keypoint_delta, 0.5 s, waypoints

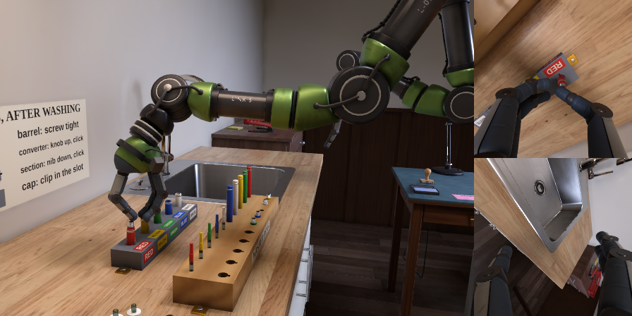R 260 164 1353, -56 70 44, -54 -72 44, 126, tips 0 -75 146, 12 74 147, -12 74 147. L -186 272 764, -2 100 -1, -83 -2 -56, 6, tips 0 12 141, 12 -11 144, -12 -10 144. Base. Camera 365, 0 20 98, 100 -2 0

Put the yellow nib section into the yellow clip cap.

R499499499500501501500501501i500500500m500500500 L537462535496500493514499510t500506504i500494503m500494503 B500500500
